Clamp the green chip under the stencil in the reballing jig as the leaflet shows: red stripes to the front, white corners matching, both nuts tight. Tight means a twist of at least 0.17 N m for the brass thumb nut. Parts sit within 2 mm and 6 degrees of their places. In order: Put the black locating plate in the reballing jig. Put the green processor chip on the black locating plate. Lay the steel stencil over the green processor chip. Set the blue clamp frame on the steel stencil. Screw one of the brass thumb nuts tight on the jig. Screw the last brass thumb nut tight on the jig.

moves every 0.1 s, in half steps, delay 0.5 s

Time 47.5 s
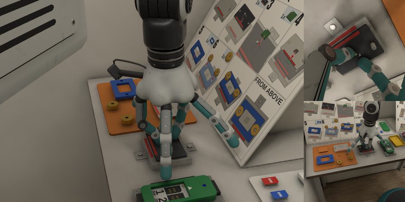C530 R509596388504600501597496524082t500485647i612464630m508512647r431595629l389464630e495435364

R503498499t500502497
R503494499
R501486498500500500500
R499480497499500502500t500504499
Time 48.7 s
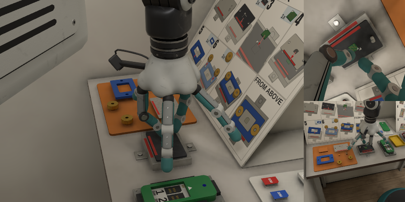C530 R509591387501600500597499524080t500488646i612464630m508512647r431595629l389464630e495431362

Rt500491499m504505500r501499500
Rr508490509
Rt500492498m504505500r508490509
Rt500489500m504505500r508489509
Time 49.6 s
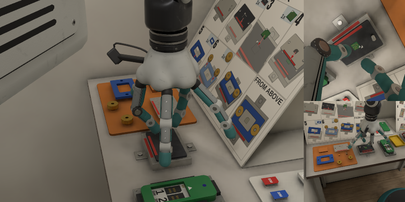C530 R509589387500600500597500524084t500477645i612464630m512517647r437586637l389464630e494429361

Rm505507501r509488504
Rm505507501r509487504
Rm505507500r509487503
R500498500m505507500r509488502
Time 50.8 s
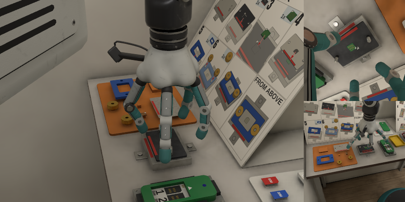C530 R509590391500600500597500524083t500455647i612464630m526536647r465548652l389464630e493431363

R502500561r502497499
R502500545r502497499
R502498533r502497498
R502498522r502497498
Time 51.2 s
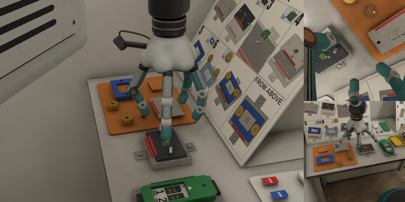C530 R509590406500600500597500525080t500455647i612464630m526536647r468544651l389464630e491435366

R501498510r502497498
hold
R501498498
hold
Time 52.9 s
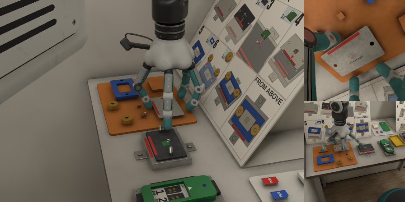C530 R510599424500600500597500525074t500455647i612464630m526536647r473537647l389464630e490450373

Rt500514500m495493500r505493500
hold
Rt500513499m495493500r505493500
Rt500506500m495493500r506492500
Rt500503500
Rt500504500m496494500r504494499
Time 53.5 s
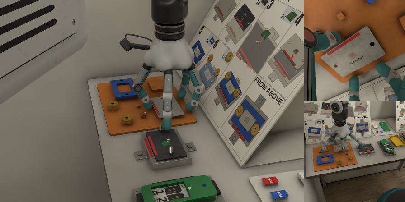C530 R510599424500600500597500525070t500458647i612464630m526535647r474536647l389464630e490450373

Rt500505500r504493498
Rt500506499m497496499r505493497
Rt500507498m497495498r505492497
Rt500508496m497495497r504492496
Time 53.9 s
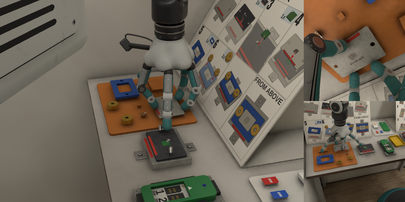C530 R510599424500600500597500525048t500470647i612464630m519527647r481527647l389464630e490450373

Rt500508495m497494497
hold
R501498498
R501492498
R501486498t500502500m500499500r499500500
R499478497t500503500m501499501r497500501
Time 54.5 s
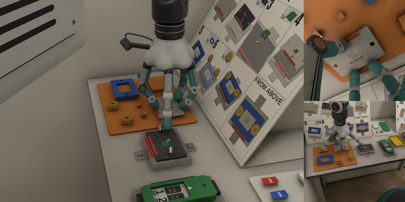C530 R510599424500600500597500525045t500470648i612464630m518526647r482525647l389464630e490450373

R500472496t500505500m502498500r496499501
R501464489t500506499m503497500r496499501
R500460475t500507498m503496499r497497500
R499472444t500507497m502495498r499496499
R498486414
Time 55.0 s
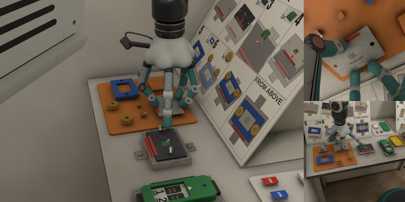C530 R510597424500600500597500525044t500470647i612464630m517525647r483525646l389464630e490448373

R498496398
R497498395t500500499m497498500r503497498
R497498408t500500498m495497500r505495497
R497500427t500500497m493496499r507494496
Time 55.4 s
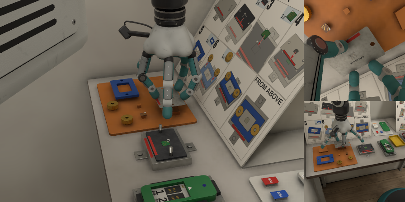C530 R510590421500600500597500525047t500471648i612464630m519526647r480526648l389464630e490439369

R498502446t500502497m494496498
R499504461t500504498
R499508477t500507499m500496497r500498500
R500512488500502500500
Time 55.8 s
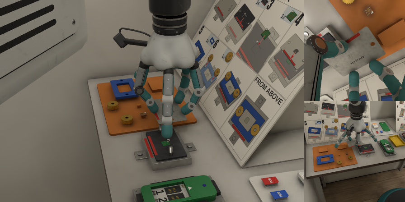C530 R509589399500600500597500525046t500471647i612464630m519525647r481526647l389464630e493431363

R500508496t500503501m505500500r495502502
R501502498t500504501m508499501r491503503
Rt500505501m511499502r488503504
Rt500506500m509498502r490501503
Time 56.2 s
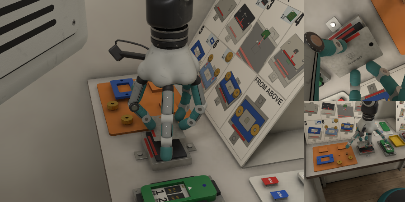C530 R509590389500600500597500525041t500469645i612464630m514525647r486523645l389464630e494430361

Rt500505498m505498501r495498500
Rt500504496m498497499r503495497
R499500497
R499504497
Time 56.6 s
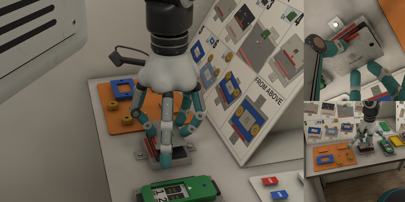C530 R509591388500600500597500524046t500471648i612464630m519525647r480526647l389464630e495431362

R501506498
R501508498
R501510498
R501512498t500499501m492498498
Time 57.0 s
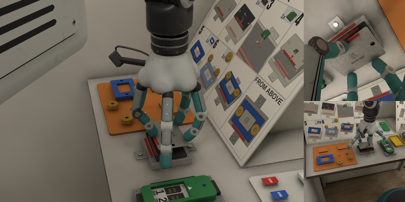C530 R509591388500600500597500524051t500473647i612464630m525526648r475528649l389464630e495431362

R501512498m488497496
R501508498t500499502m494500499
Rm501500500
hold
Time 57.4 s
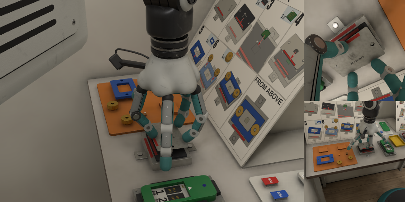C530 R509593388500600500597500524050t500472646i612464630m524526648r477527647l389464630e495433363

R499506497t500503500
hold
hold
hold
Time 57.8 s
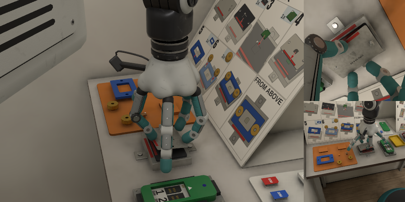C530 R509594388500600500597500525045t500471647i612464630m514524645r478526647l389464630e495433363

R502508497
hold
hold
R501510498
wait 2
R499510497
hold
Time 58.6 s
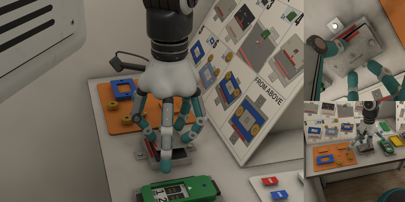C530 R509594388500600500597500525046t500470648i612464630m517524646r479525646l389464630e496433363

hold
R501512498
hold
Rt500502498
Rt500503497
Rt500504496
Rt500506496
Rt500509497
Rt500511498
Rt500506500m502502501r499501501
Rt500492499i495501504m505507500r495506499
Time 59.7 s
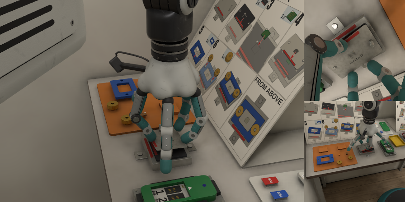C530 R509594388500600500597500525046t500469647i612464630m517524646r478524646l389464630e495434363

Rt500491497i487504509m505507500r496504498
Rt500492496i487504509m505507500r495504498
Rt500490499i487504509m506508501r493506500
Rt500498501i486504507m505507500r494509501
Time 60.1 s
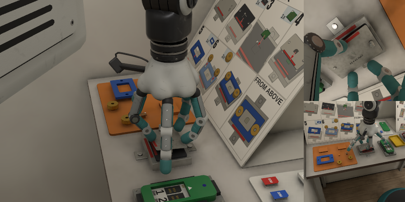C530 R509594388500600500597500525046t500470646i612464630m517524646r478525646l389464630e495434363

Rt500501503i487504506m504505500r498507502
Rt500503503i491503504
Ri492503503r502502501
Rt500500501i493502502
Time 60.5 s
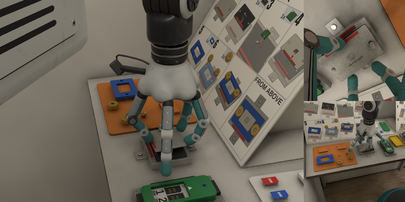C530 R509596388500600500597500524061t500463643i600467638m523532646r474529644l389464630e496435364

Ri494502501
Ri495502500
Ri497501500
Rm499499500r502498500
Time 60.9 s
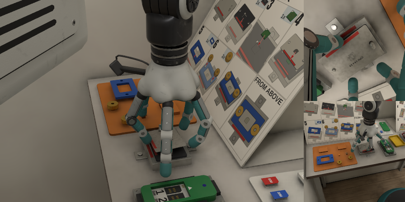C530 R509596388500600500597500524072t500462646i587472645m527538647r471537646l389464630e496435364

Rm495493500r505494501
Rr505494501
Rm495493500r505493500
Rm496495500r504494500
hold
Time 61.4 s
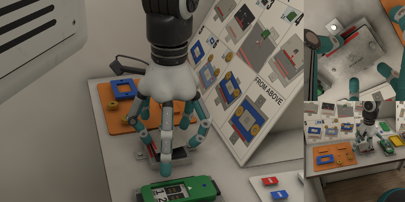C530 R509596388500600500597500524072t500462646i578475646m528538647r472538646l389464630e496435364

hold
hold
hold
Rm499499500
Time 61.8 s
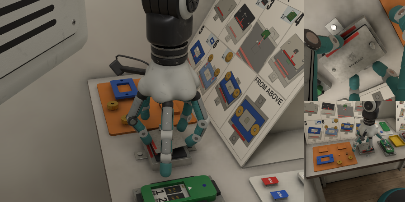C530 R509596388500600500597500524059t500462646i578475646m522530647r478530647l389464630e496435364

Rm499498499
hold
Rm499497499
Rm501500500r498503500
Rm505506499r495507500
Rr495507500
Rm505507499r495508500
Rm505507501
Rr498503500
Rm502503501
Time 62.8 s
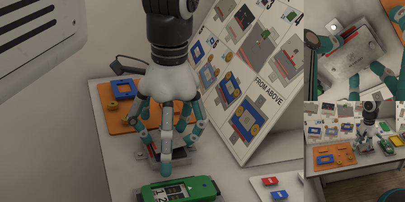C530 R509596388500600500597500524057t500461647i578475646m521528646r479529647l389464630e496435364

hold
hold
hold
R499490497
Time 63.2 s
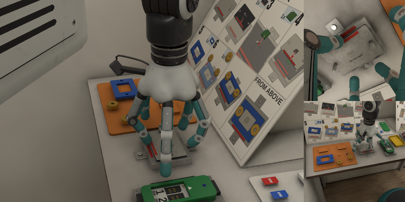C530 R509596388500600500597500524071t500461647i578475646m527537646r473538647l389464630e496435364

R499482497
R497476505
R494476515
R486482533
R476490555
R465496574
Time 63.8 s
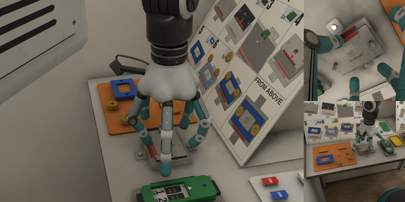C530 R509594388500600500597500524072t500461647i578475646m528538647r473538647l389464630e495433363

R459498589
R458498595
R458498595
R458498595
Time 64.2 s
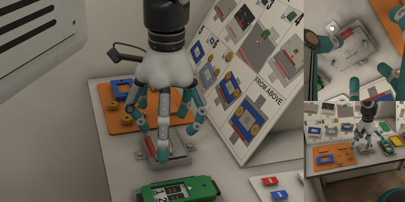C530 R507590394500600500597500524072t500461647i578475646m528538647r473538647l389464630e491432364

R459498594
R461498588
R466498580
R472498562
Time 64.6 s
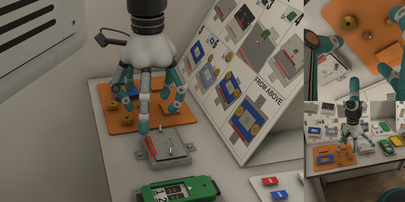C530 R498590414500600500597500524072t500461647i578475646m528538647r473538647l389464630e482437371

R479500545
R489504528
R494510515
R499506506
